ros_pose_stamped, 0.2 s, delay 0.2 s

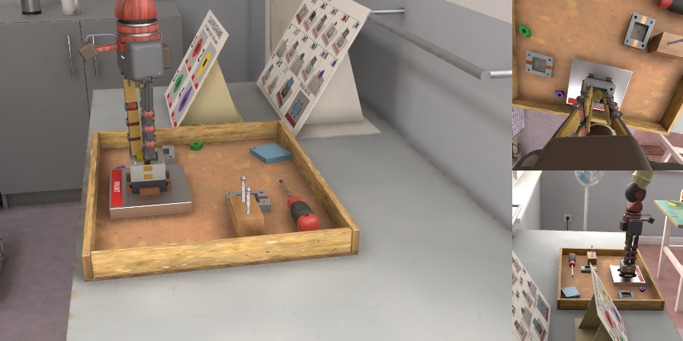R 491 189 98, 0 0 -100, 38 -92 0, 20. Base. Camera 616 -842 494, 5 92 -40, 100 -5 0
pose: {position: {x: 0.4911, y: 0.1887, z: 0.0983}, orientation: {x: -0.981, y: -0.196, z: -0.001, w: 0.000}}
gripper: {position: 0.0196}
base: {forward: 0.0000, left: 0.0000, turn_left: 0.000}

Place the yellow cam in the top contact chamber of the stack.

pose: {position: {x: 0.4916, y: 0.1883, z: 0.0982}, orientation: {x: -0.981, y: -0.196, z: -0.001, w: 0.001}}
gripper: {position: 0.0346}
base: {forward: 0.0001, left: 0.0002, turn_left: 0.000}
